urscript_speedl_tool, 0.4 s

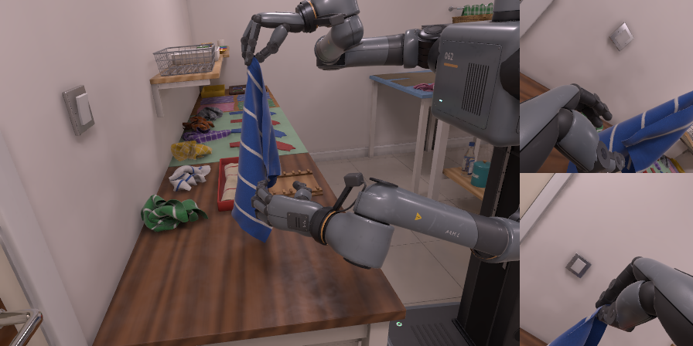R -25 74 777, -58 81 -5, -81 -58 -6, 0, tips 16 40 124, 24 51 125, 6 49 125, -13 48 121. L 18 313 619, -7 5 100, 100 1 7, 51, tips 17 -13 124, 27 -80 125, 6 -80 125, -16 -80 121. Base. Camera 1325, -3 41 91, 100 8 0

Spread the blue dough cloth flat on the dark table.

speedl(in_tool([0.000, 0.000, 0.000, 0.00, 0.00, 0.00]), a=5) # right
rq_move(255) # right
set_thumb([0.000, 0.000, 0.000]) # right
set_index([0.000, 0.000, 0.000]) # right
set_middle([0.000, 0.000, 0.000]) # right
set_ring([0.000, 0.000, 0.000]) # right
speedl(in_tool([0.000, -0.020, 0.023, 0.00, 0.00, 0.00]), a=5) # left
rq_move(147) # left
set_thumb([0.000, -0.014, 0.002]) # left
set_index([0.001, 0.014, 0.001]) # left
set_middle([0.000, 0.015, 0.000]) # left
set_ring([0.001, 0.013, 0.000]) # left
set_base([0.000, 0.000, 0.000])
